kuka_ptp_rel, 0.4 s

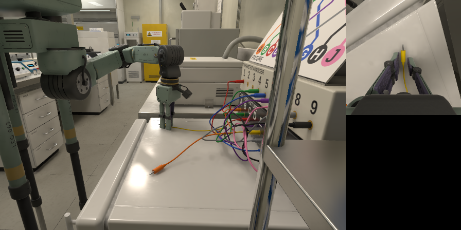R joints -87 99 79 135 -105 -94 155, 529 111 19, -5 2 -100, 40 92 0, 20. Torso joints 618. Base. Camera 638 -609 309, -12 94 -33, 99 13 0

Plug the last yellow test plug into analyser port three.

GRIP(0.0)
